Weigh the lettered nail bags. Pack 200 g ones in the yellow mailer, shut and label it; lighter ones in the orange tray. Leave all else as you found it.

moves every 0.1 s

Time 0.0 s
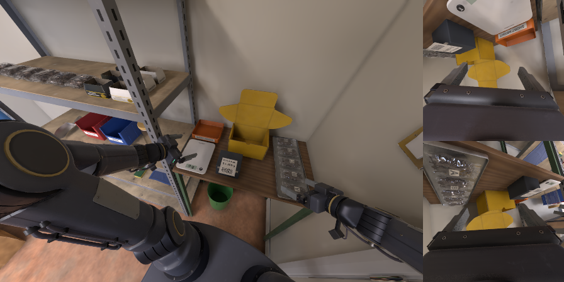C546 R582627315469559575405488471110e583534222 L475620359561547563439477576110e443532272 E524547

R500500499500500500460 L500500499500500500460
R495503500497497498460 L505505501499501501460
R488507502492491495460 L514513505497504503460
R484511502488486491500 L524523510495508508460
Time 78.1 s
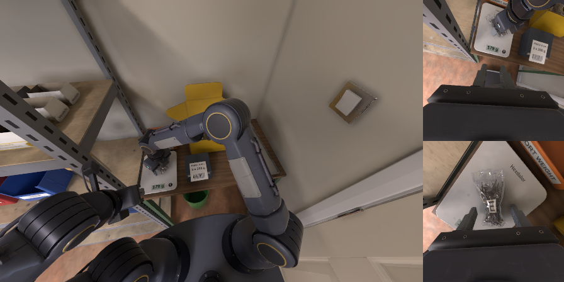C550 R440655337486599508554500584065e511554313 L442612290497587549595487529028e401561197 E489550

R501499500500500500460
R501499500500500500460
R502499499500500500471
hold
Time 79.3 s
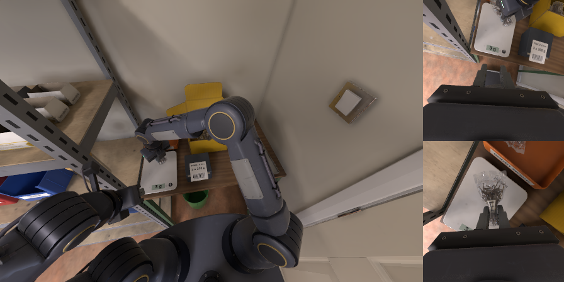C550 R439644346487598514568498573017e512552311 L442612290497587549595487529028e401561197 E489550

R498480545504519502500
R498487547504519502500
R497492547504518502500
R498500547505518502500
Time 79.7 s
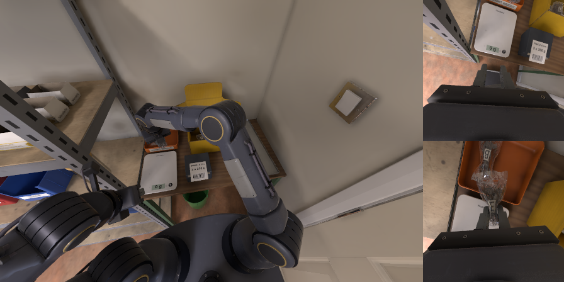C550 R438639366490597523586497552017e509557313 L442612290497587549595488529028e401561197 E489550

R499508546505519501500
R499517544504519501500
R499523540504518502500
R500527533504516502500
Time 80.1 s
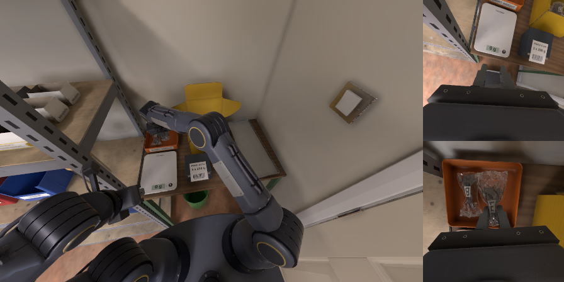C550 R437648384496595530596496527017e500570318 L442612290497587549595488529028e401561197 E489550

R501529525504513502524
R501526515503508501500
R500519506502503500529
R500511501
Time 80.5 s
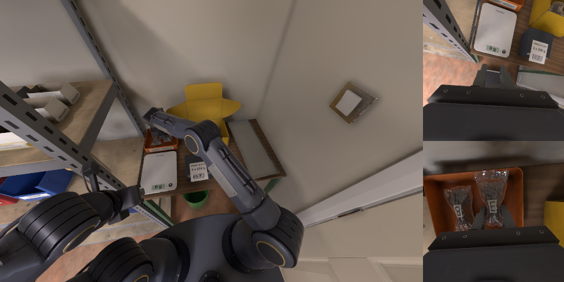C550 R437658390498594533599496516037e495580321 L442612290497587549595488529028e401561197 E489550

hold
hold
hold
hold
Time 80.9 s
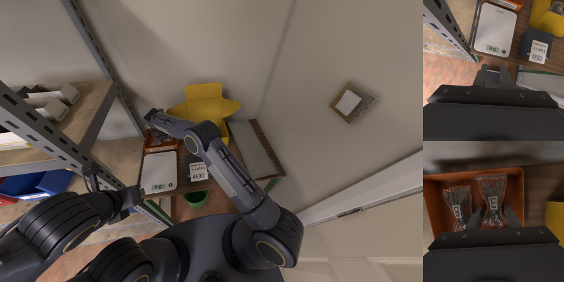C550 R437659390498594533599496517046e495580321 L442612290497587549595487529028e401561197 E489550

hold
R502488496500500501500
R504476491 L502499501
R511467479 L503497509500503501500
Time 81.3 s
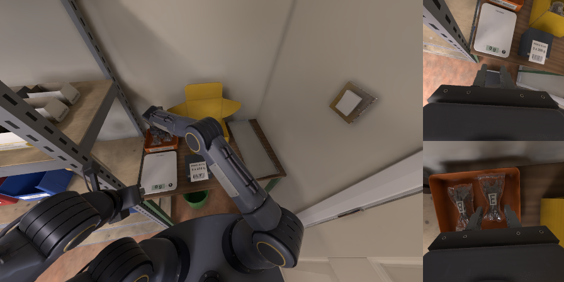C550 R438652387497594533599497517046e497576320 L443612291497587549595488529028e401561197 E489550

R519465469499499500482 L505494520499507502500
R523464463499493499500 L507492529498512504500
R525466460498487498500 L508492534497516505500
R525469459498484497500 L508491535497517505500
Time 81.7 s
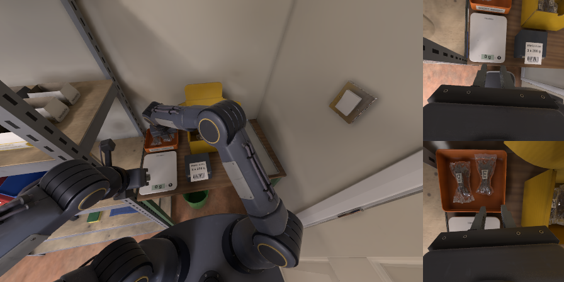C550 R447638372495595531596496529028e508556312 L445609304501589545599494510028e404550209 E489550

R527468459498483496500 L508490536497518505500
R530467462498482496500 L508491536497518505500
R534467470498483496500 L508491535498517505500
R540467479498482496500 L508491536498518505500
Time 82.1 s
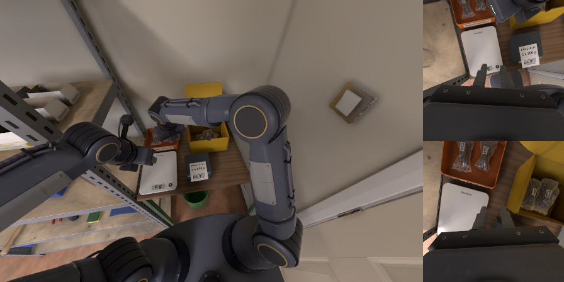C550 R460624357492596528585492552028e525542303 L448605320506591540599501485028e410540224 E489550

R545467489498482496500 L508491536497518505500
R548469501498482496500 L507491536497518505500
R548473510498482496500 L507491535497518505500
R547476518499483497500 L506491535498518505500
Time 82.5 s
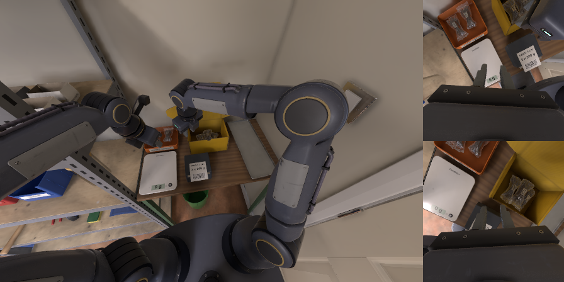C550 R479612359490597523568489573028e543536299 L450602335509594533591506459028e421533240 E489550

R546478523499483497500 L506492535498518505500
R544481527498483496500 L505493535497517505500
R544482530498482496500 L503493536497518505500
R543484532499482497500 L503494536497518505500
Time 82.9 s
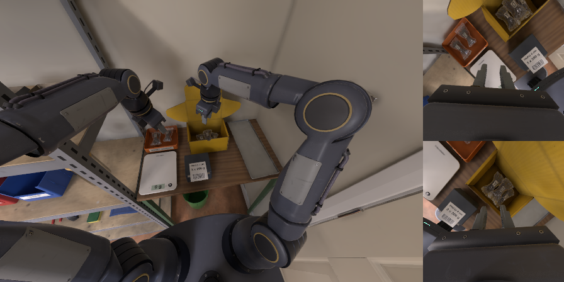C550 R498604371489598518546489588028e554537300 L452599351510596526576510436028e431531257 E489550

R541485533499483497500 L502494535498517505500e520506540
R541485534499482496500 L501495535498518505500
R541486533499482496500 L499495535497518505500
R542486534499483496500 L497497536497518505500
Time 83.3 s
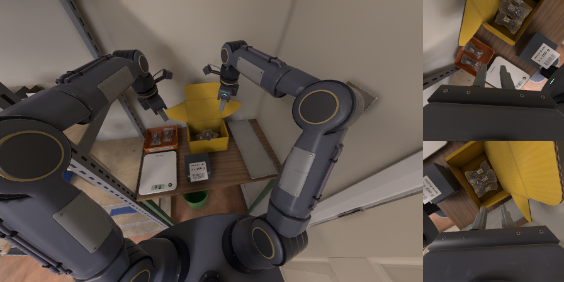C550 R516598386490599514522489597028e557541306 L452597367509598519556511418028e438535275 E489550

R541486534499483497500 L496498537497517505500
R540488534499482497500 L494499536498517505500
R541491534499482496500 L492500536498518505500
R535503530499484496500 L492501534498517505500
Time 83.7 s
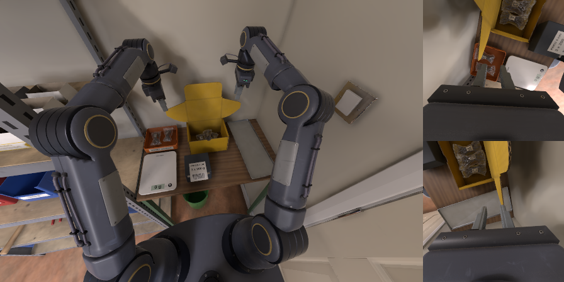C550 R533594401491599509496491599028e557550319 L449597382506599513532510406028e442545294 E489550

R527513525500486497500 L493503532497515504500
R516518516500490498500 L495508522498511503500
R505519507500495499500 L497514511500507502500
R499513500 L499510502501503501500
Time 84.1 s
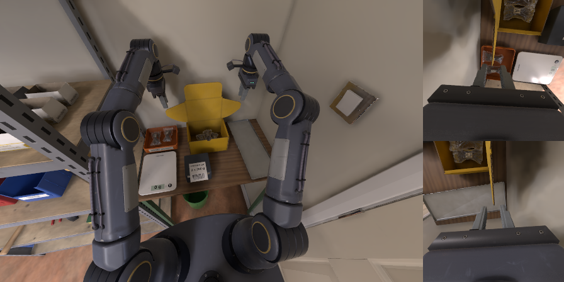C550 R539602406492599507483492598028e557558326 L447601390503600509517508402028e444558307 E489550

hold
hold
hold
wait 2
R498499497500499500500 L499500497
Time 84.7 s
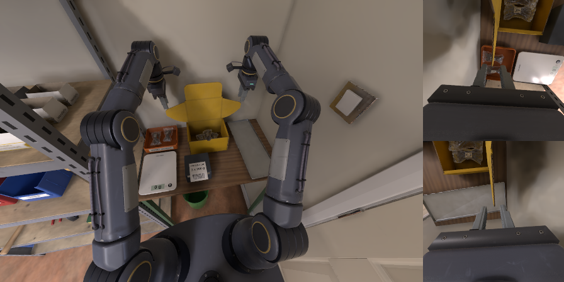C550 R539603407493599507483492598028e557558326 L447602391503599510517509402028e444558308 E489550

L498500497
hold
hold
hold
R499506500501501499500 L500507500
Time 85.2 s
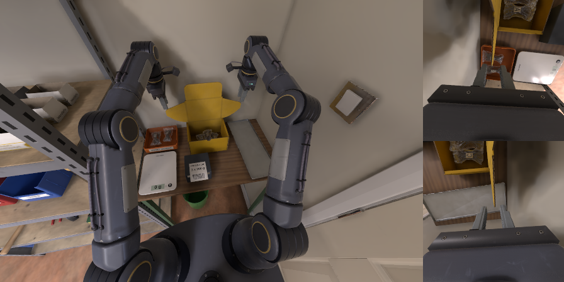C550 R538603406492599507483492598028e557558326 L447602390503599510517509402028e443558307 E489550

R498513501 L500514501
R498516500 L501518500
R499516498 L501517499500500499500
R500514496 L501514497
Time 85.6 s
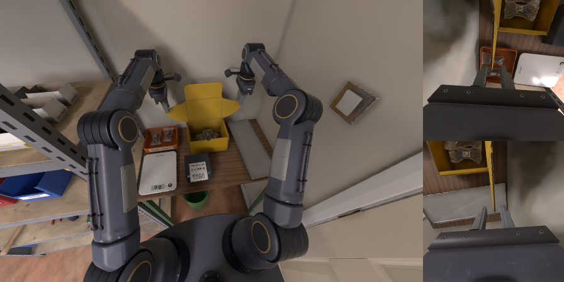C550 R538609407493599508483491598028e558557325 L448609391504599509517509402028e443558307 E489550

R500511496 L500512496500500500500
R500507497 L500507497
L500502498
hold
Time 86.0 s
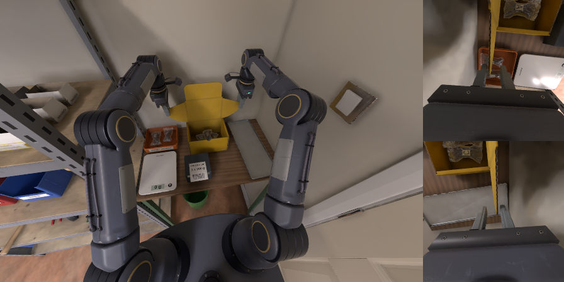C550 R538613406493599508483491598028e559557324 L448613390504599509517509402028e443557306 E489550

R499499499500500500497 L500499498500500500497
R499499499500500500496 L500499498500500500496
hold
hold
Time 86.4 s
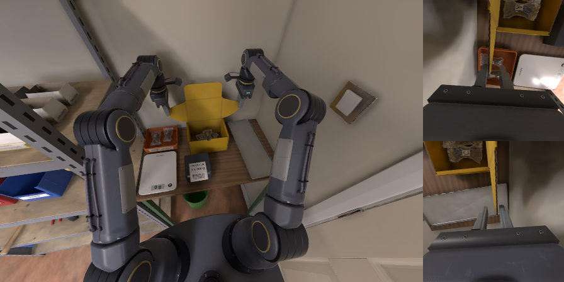C550 R538613406493599508483491598024e559557325 L448612390504600509517509402024e443557306 E489550

R500499498500500500497 L499500499500500500497
hold
R500499498500500500497 L500499499500500500497
L500499498
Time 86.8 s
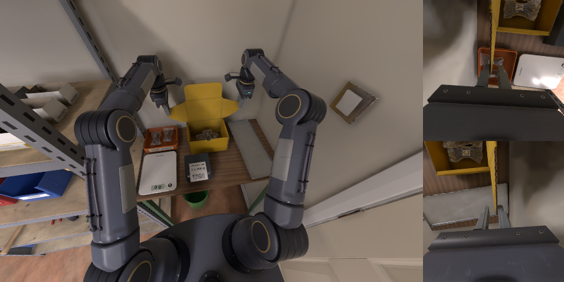C550 R538613406493599508483491598018e559557325 L448612390504600509517508402018e443557306 E489550

R499499499500500500497 L500499498500500500497
hold
R499499499500500500497 L499499499500500500497
hold
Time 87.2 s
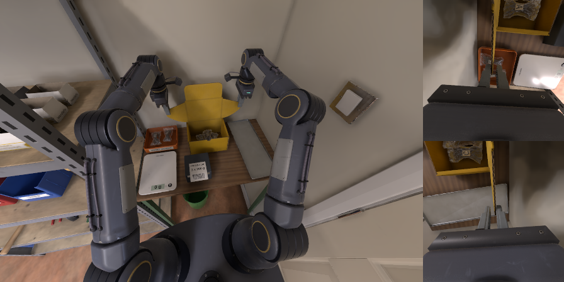C550 R538613406493599508483491598012e559557325 L448612390504600509517508402012e443557306 E489550

R500499498501500500497 L500500499501500500497
hold
R500499498500500499497 L500499498500500500497
R500499499
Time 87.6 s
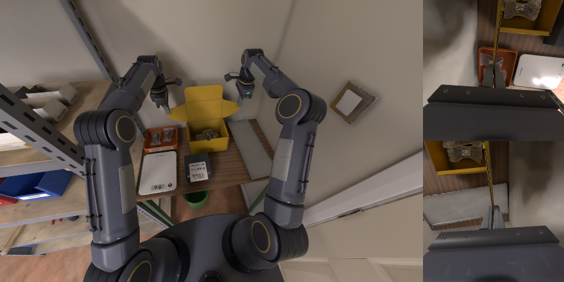C550 R538612406494600508483491598003e559557324 L448613390504600509517509402002e443557306 E489550

R500499499500500500500
hold
hold
hold
hold
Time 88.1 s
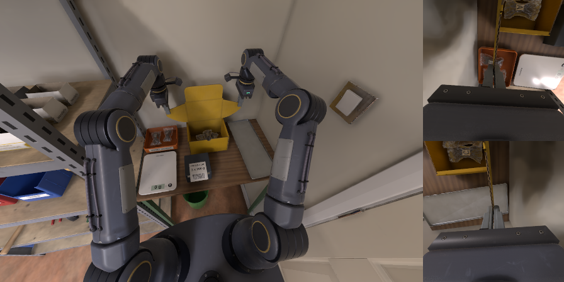C550 R538612406494599508483491598002e559557325 L448613390504600509517509402002e443557306 E489550

R500499500
R501499500
hold
hold
R501500495500504500500 L500499496500496499500
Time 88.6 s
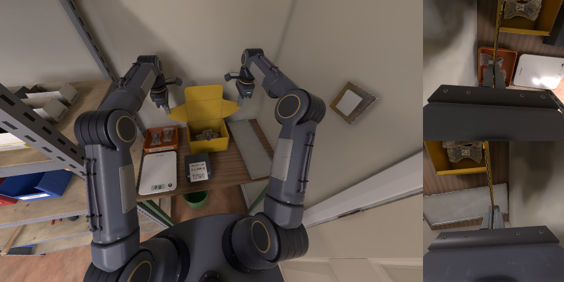C550 R538612406494599508483491598002e559557325 L448613390504600509517508402002e443557306 E489550

R502500492500509501500 L500500492501492499500
R501500488500513501500 L502500488501487499500
R501500486500517501500 L503500486500483498500
R500501485500518501500 L504500486500482498500
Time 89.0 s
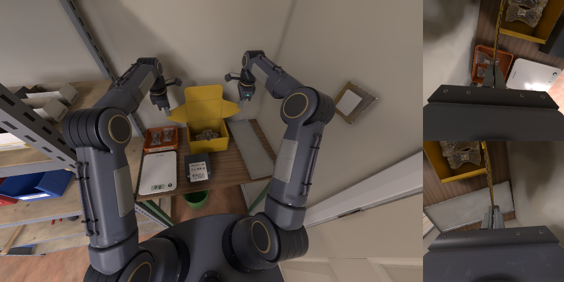C550 R538613402494599509501491600002e561553321 L449613387504599510535509407002e443552302 E489550

R499501485500518502500 L505500486500482498500
R498501484500519502500 L507500486501482498500
R497501484500519501500 L507500486501482498500e508489488
R495500485499519501500 L509500487500482497500
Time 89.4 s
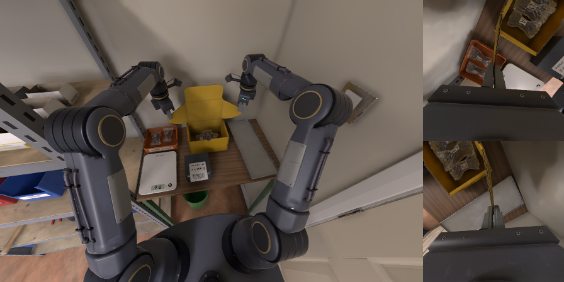C550 R537613396494599511528491596003e562548314 L452613381503599513559508419002e445547296 E489550

R494500486499518501500 L509500488500482497500
R493500486500518502500 L510500489501482497500
R492500486500518502500 L511500489501482497500
R491500487500518502500 L511500490501482497500
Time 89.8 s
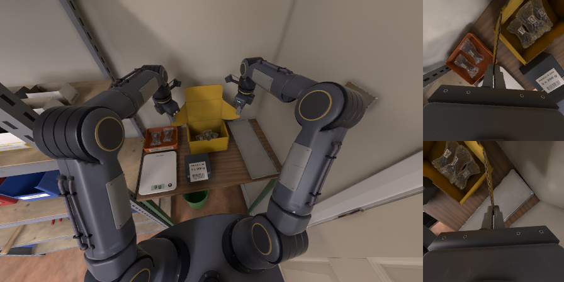C550 R535614391494599512553493585003e561544309 L456614377503599514578506438002e448543291 E489550

R491500488500518502500 L512500491501482497500
R490500488500518502500 L513500491501482498500
R489500489500519501500 L513500492502483498500
R488500490500519501500 L513500493502483497500
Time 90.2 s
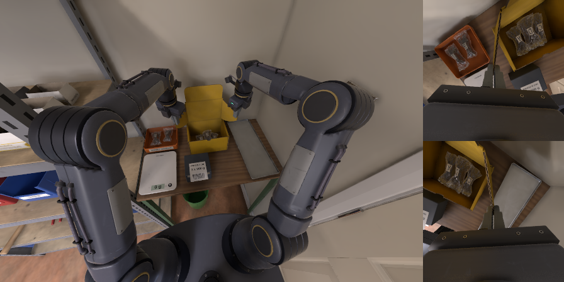C550 R531614386496599513574494568003e560541306 L461614374501599516592505461002e451541287 E489550

R488499490500518502500 L514499495502482497500
R488499491500518502500 L514499496502482497500
R488499492500518502500 L515499496503483497500
R487499493500518502500 L514499497503483498500
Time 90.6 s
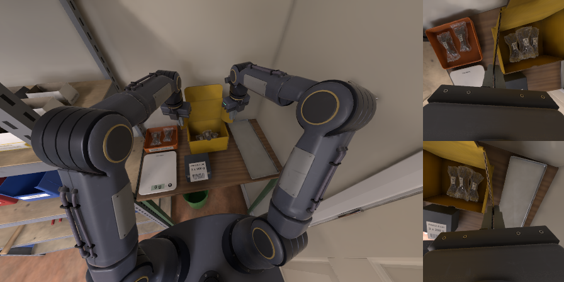C550 R526614382497599514589497546003e558540303 L467614372500598519599503487002e456540285 E489550

R486499493500519502500 L515500497503482498500
R486500494501518502500e495499500 L515500499504482498500
R486501494502518502500 L515501499505483498500
R489504493505514503500 L512504497508487499500
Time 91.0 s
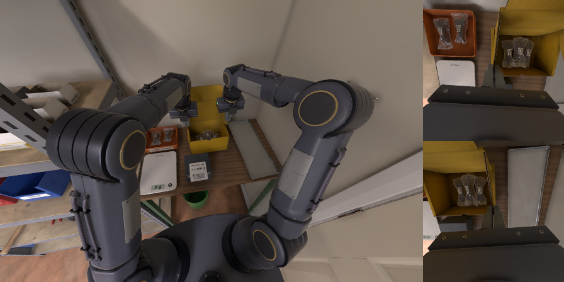C550 R520615380498599516598499520003e555539302 L473615372496597523599500514002e463539283 E489550

R493508492509510503500 L509508494512491500500
R498511492513505503500 L505511492515496502500e513492475
R502512493514500502500 L502513492517500503500
R503513493514498502500 L500514492517502503500
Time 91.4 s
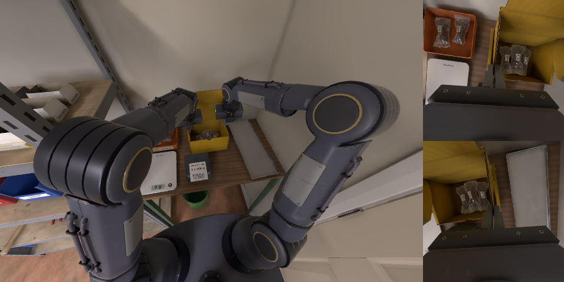C550 R519620378495594533599501512003e558535295 L475619370491590542597499523002e468536273 E489550

R503513494514498502500 L499514492516503503500
R503513494514498501500 L498515493516503504500
R502513495513498501500 L499515493516502504500
R501511496511499501500 L499513495514502503500
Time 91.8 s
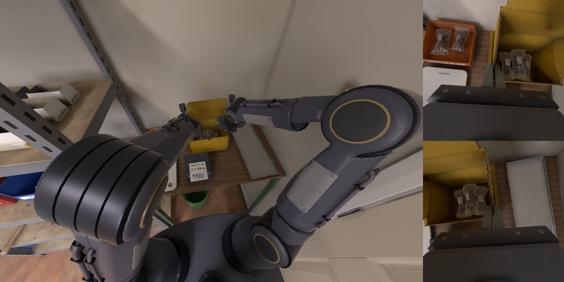C550 R520626376492586551599500515003e560534289 L475625368489577563598499519002e477537265 E489550

R500508497509499501500 L499510496511501502500
R499504497505500501500 L499506497506501501500
hold
hold
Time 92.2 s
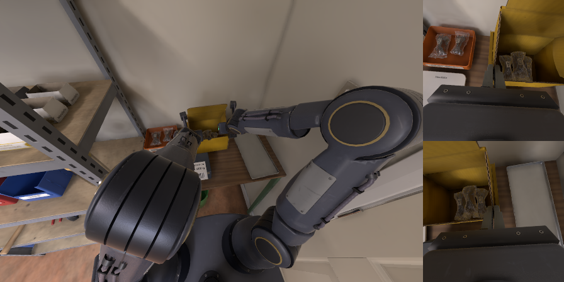C550 R520628375490581558599501516002e558533288 L475628367488569571598499517002e485539263 E489550

hold
hold
hold
R499498498
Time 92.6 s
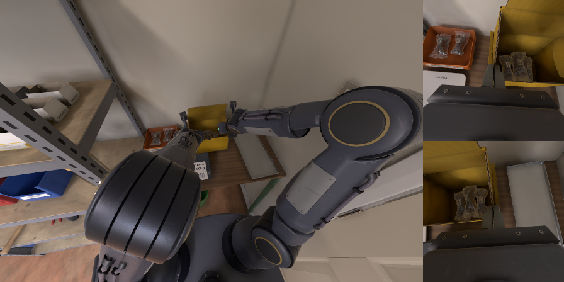C550 R520628375490581558599501516002e558533288 L475628367488569571598499518002e485539263 E489550

hold
L499501498
hold
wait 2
R499499499500500500511
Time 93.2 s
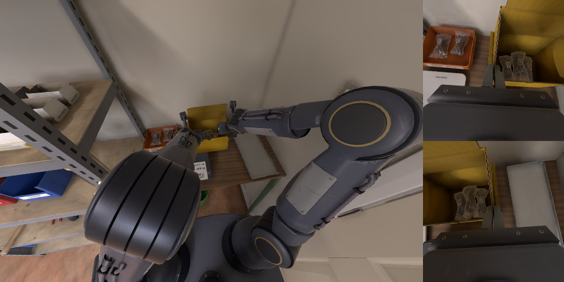C550 R520628375490581558599500516002e558533288 L475628367488569571598499518002e485539263 E489550

hold
hold
hold
R499499498
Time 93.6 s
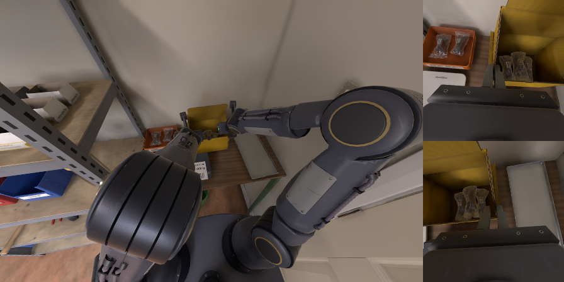C550 R520628375490581558599501516013e558533288 L475628367488569571598499517002e485540263 E489550

R500493494500499499500
R500484489499497499497
R498472485498493500496
R494461484496488500500
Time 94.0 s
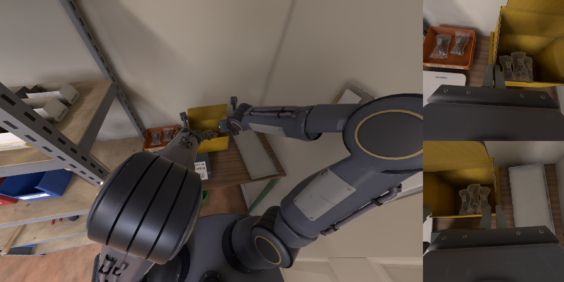C550 R519620370487582556597500523009e564532283 L475628367488569571598499517002e485540263 E489550

R490453486495484499497
R486450490495483499500
R484451493495482499497
R483451496495482499500
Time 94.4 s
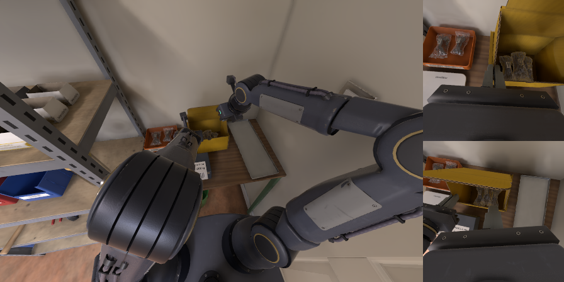C550 R514599367475586544588502547000e570533276 L475628367488569571598499517002e485540263 E489550

R481453501495483499500
R478454506494483499500
R478470517495485499500
R478489529496487499500
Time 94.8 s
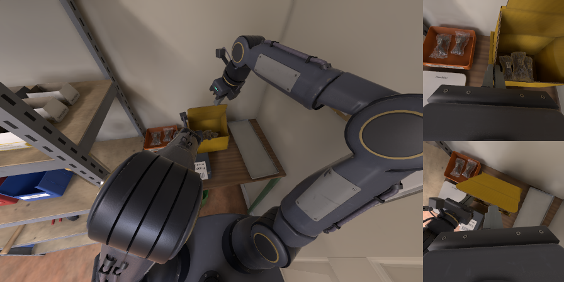C550 R505583372467589531575505566000e565533284 L475628367488569571598499517002e485540263 E489550

R484507527498492500500
R492516515
R499516499
R502512489501500500500
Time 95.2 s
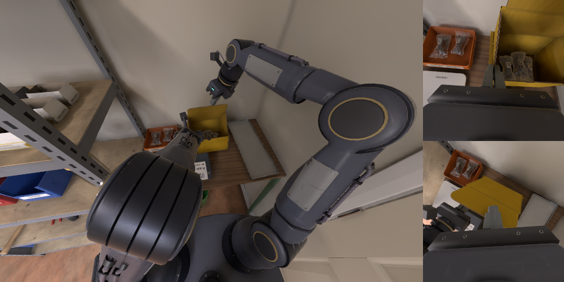C550 R502589377465590528572506569000e560535292 L475628367488569571598499517002e485540262 E489550

R503512484502500501500
R502516482502500502500
R502520484502500502500
R502525486502500502500
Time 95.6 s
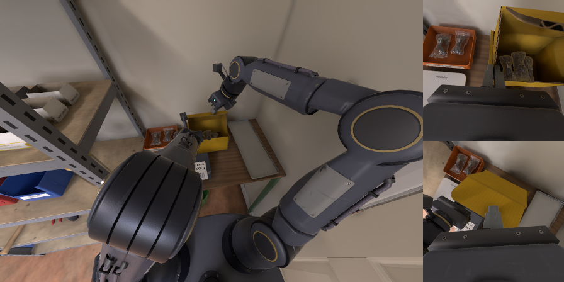C550 R503596371463587531572506569000e564534287 L475628367488569571598500517002e485540263 E489550

R501527491502500502500
R500526496502500502500
R499523501502500501500
R499522505502500501500
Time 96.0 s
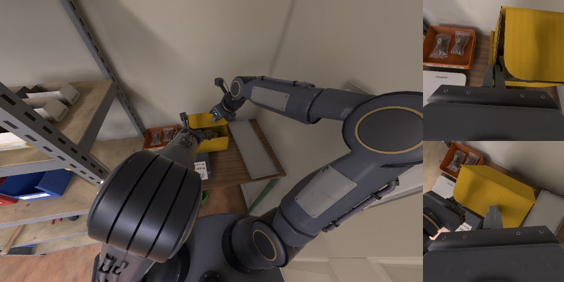C550 R504607370460585534571506570000e566534286 L475628367488569571598499517002e485540263 E489550

R499517507502500501500
R499513507502500501500 L500499499500500500511
R499508505
hold
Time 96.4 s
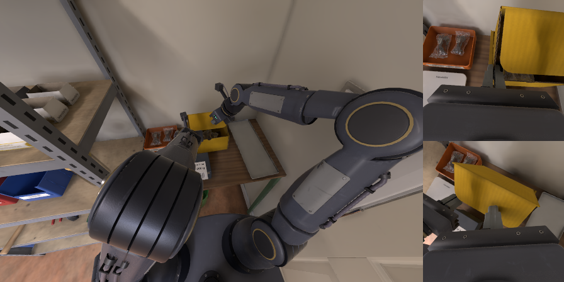C550 R503612373459584536571505570000e565534289 L475628367488569571598500517008e485540263 E489550

L500499499500500499500
L499499498
L500494493499501499500
L503486487498504500497
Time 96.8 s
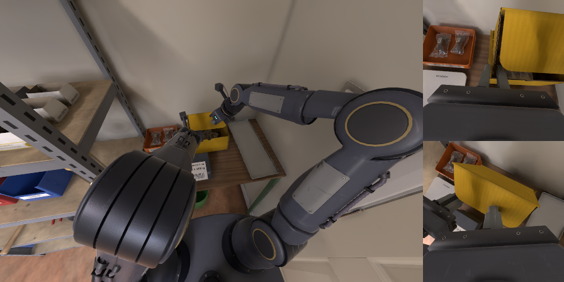C550 R503612373459584536571505570000e565535289 L475626365489570570599499516013e484539262 E489550

L505477482495508500500
L507471479491512499500
L507467487489514499500
L506466500490514500500
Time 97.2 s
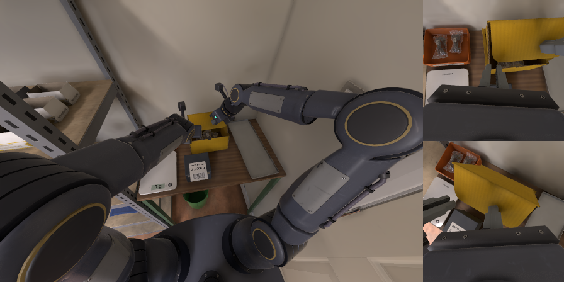C550 R503612373459584536571505570000e565535289 L478614360501579562600499499010e463531257 E489550

L506467512490515500497
L506472521489515499500
L506477528489515499497
L507481531490515499500
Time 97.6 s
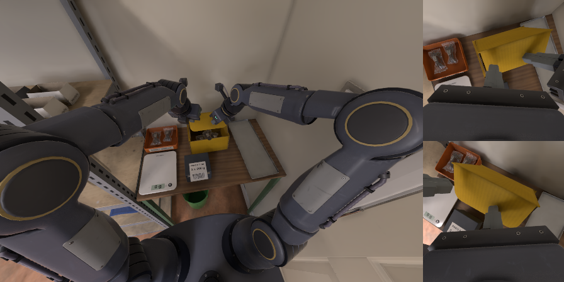C550 R503612373459584536571505570000e565535289 L481603369514587547597497477000e451532267 E489550

L507486532490514499500
L507490533490514500500
L509497533490514500500
L510504532490514499500
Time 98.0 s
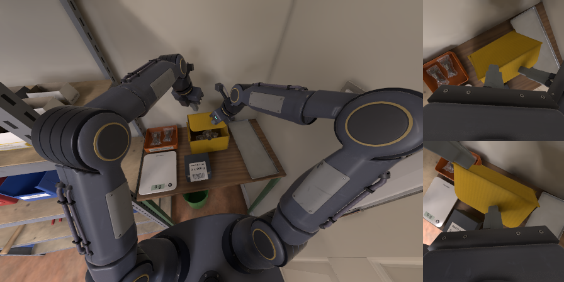C550 R503612373459584536571505570000e565534289 L485600383522593529591491459000e453540287 E489550

L507511520492511499500
L504516504496507499500
L502511494
L500504495
